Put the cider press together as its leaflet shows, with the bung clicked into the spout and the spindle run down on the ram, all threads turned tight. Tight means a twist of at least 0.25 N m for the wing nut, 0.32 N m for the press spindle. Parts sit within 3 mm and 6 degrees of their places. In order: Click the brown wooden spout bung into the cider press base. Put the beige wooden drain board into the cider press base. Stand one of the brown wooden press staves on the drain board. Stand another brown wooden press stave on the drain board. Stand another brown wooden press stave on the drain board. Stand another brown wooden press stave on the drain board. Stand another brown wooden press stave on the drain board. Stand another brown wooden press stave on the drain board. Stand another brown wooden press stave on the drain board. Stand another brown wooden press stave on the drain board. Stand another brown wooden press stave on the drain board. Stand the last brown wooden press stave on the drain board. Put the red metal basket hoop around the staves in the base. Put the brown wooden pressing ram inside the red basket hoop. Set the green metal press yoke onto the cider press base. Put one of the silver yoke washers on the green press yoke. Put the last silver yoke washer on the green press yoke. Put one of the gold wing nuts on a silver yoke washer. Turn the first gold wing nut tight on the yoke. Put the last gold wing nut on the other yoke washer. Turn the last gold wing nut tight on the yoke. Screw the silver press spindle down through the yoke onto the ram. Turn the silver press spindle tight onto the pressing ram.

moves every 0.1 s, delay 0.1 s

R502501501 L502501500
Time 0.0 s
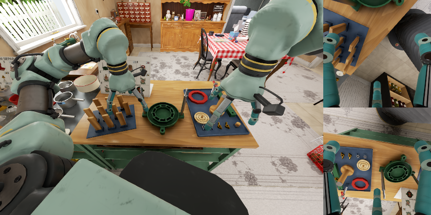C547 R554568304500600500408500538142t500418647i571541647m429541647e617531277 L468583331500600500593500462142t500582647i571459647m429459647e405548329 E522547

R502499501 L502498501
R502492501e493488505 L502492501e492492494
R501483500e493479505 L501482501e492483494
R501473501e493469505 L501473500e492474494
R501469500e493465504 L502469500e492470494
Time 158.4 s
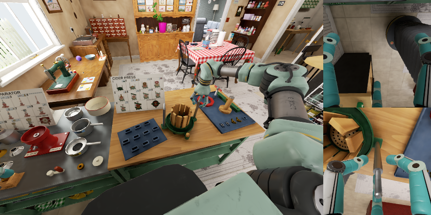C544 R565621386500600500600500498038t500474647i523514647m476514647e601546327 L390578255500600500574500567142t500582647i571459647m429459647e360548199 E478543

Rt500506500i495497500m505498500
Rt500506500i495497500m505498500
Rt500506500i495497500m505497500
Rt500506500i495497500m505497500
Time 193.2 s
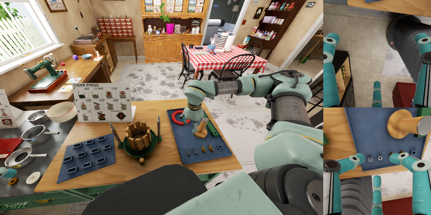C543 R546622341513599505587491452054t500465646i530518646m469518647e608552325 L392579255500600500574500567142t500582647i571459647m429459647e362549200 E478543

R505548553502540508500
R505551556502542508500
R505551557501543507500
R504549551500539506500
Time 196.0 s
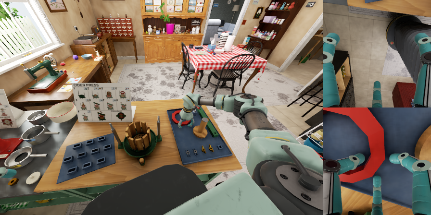C544 R547665375500600500517500401054t500465646i530518646m469518647e595579329 L392579255500600500574500567142t500582647i571459647m429459647e362549200 E478543

hold
Rt500504500i497498500m504497500
hold
Rt500504500i497498500m504497500
Rt500504500i497498500m504498500
Rt500504500i497498500m504498500
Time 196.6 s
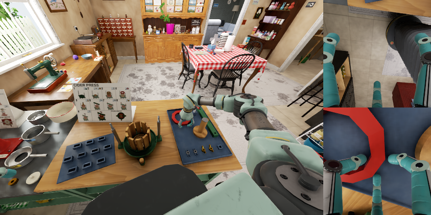C544 R547665375500600500517500401047t500469646i527516646m473515647e595579329 L392579255500600500574500567142t500582647i571459647m429459647e362549200 E478543

Rt500504500i497498500m505498500
Rt500504500i497498500m504498500
Rt500499500i497498501m504497500
Ri497498501m504497500
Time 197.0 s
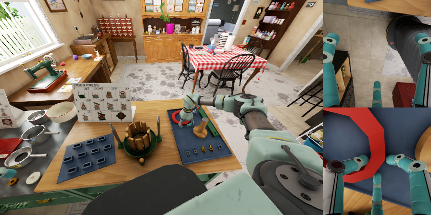C544 R547665375500600500517500401037t500473647i524514646m478513647e595579329 L392579255500600500574500567142t500582647i571459647m429459647e362549200 E478543

Ri496498500m504497500
Ri495497500m505498500
Ri495497500m505497500
Ri496497500m505497500
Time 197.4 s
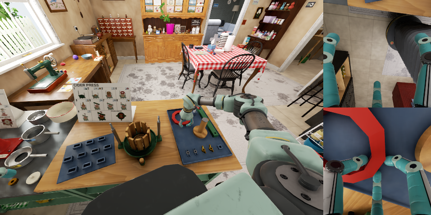C543 R547665375500600500517500401032t500471646i520511647m482510647e595579329 L392579255500600500574500567142t500582647i571459647m429459647e362549200 E478543

Ri495497499m505496499
Ri495497500m506496499
Ri495497500
Ri496497500m505496499
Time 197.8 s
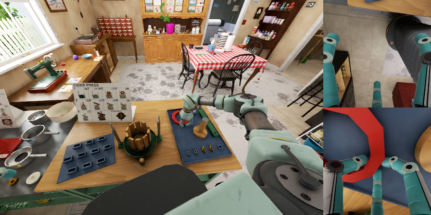C543 R547665375500600500517500401025t500471647i514508647m487508647e595579329 L392579255500600500574500567142t500582647i571459647m429459647e362549200 E478543

Ri500500499m505496499
Rm505496499
Rm505496499
Ri500499500m502497499
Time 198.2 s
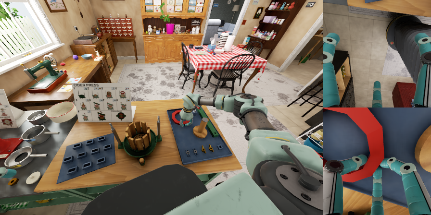C543 R547665375500600500517500401021t500470647i513508646m491506648e595579329 L392579255500600500574500567142t500582647i571459647m429459647e362549200 E478543

Rt500512496i486492493m515490490
Rt500523490i474485482m526483478
Rt500531484i469482473m531479468
R501499499m529480471
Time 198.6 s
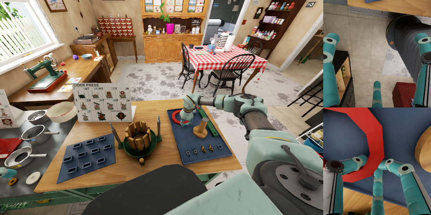C544 R547665375500600500517500401012t500472646i507505644m496505645e595579329 L392579255500600500574500567142t500582647i571459647m429459647e362549200 E478543

R501494499
R500482498500499500500i473483475m529480470
R497467496500498500500
R494450494501496500500
R490436491501493500500
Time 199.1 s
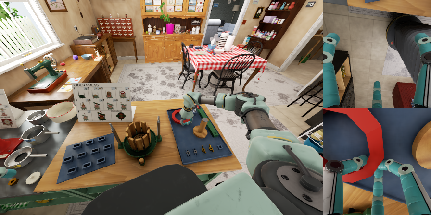C544 R547660375500600500518500402012t500472646i506505643m497505645e596577329 L392579255500600500574500567142t500582647i571459647m429459647e362549200 E478543

R488426489501491500500
R486421487500490501500
R486420487500490501500m529480471
R486419486500490501500
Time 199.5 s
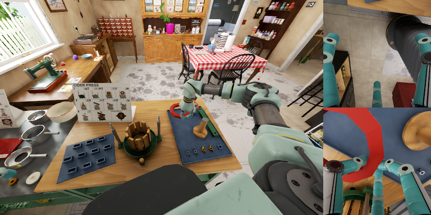C544 R542638372500600500526501404012t500472646i507505643m497505645e600565330 L392579255500600500574500567142t500582647i571459647m429459647e362549200 E478543

R485421486501490500500
R483423484501490500500e487455505
R477432480501490500500
R469445474500490500500
